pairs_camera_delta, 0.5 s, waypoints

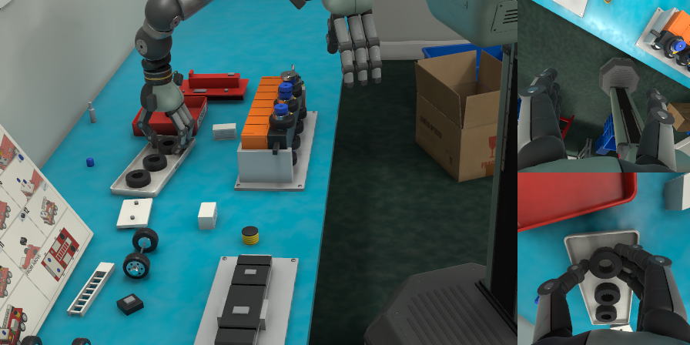R -201 -67 1766, 7 87 48, 96 8 -28, 46, tips 0 -30 144, 23 24 146, 0 34 147, -23 26 146. L 146 -187 1324, 7 87 49, -24 -46 86, 126, tips 0 76 145, 23 -74 147, 0 -74 147, -23 -74 147. Base. Camera 808, -7 -87 -49

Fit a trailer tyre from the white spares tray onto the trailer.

R: position x=-3 y=-58 z=-31 grip=-15 thumb thumb_x=+0 thumb_y=+9 thumb_z=-2 index index_x=+0 index_y=+0 index_z=+1 middle middle_x=+0 middle_y=-13 middle_z=-2 ring ring_x=+0 ring_y=-4 ring_z=-1 | L: position x=+0 y=+0 z=+0 rotation rx=-0.1 ry=+0.0 rz=+0.0 | base forward=+0 left=+0 turn_left=+0.0
